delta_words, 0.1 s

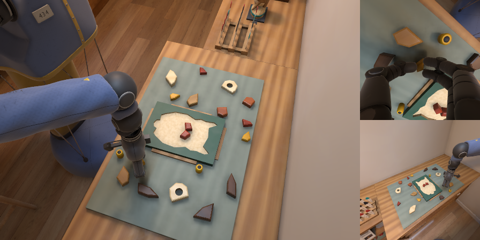R -136 849 403, -1 100 0, -21 0 98, 12, tips 0 -18 159, 15 16 160, -15 16 160. Base. Camera 893, 0 83 56, 100 0 0

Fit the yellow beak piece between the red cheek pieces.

R left 1 up 7 away 1 close 12t500507496i500494498m500494497 B500500500
